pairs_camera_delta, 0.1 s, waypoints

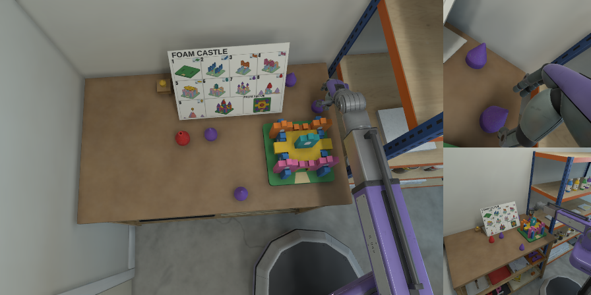R 395 -191 1184, -2 26 97, 9 -96 26, 62, tips 15 9 122, 24 86 123, 7 86 123, -9 31 78, -18 32 70. Base. Camera 2004, 0 -28 -96

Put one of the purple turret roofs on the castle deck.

position x=-2 y=+4 z=+25 rotation rx=-1.0 ry=+0.8 rz=-1.6 grip=+1 thumb thumb_x=+0 thumb_y=-1 thumb_z=+0 index index_x=+0 index_y=+1 index_z=+0 middle middle_x=+0 middle_y=+1 middle_z=+0 ring ring_x=+1 ring_y=+0 ring_z=-1 little little_x=+1 little_y=+0 little_z=+0 | base forward=+0 left=-1 turn_left=+0.0
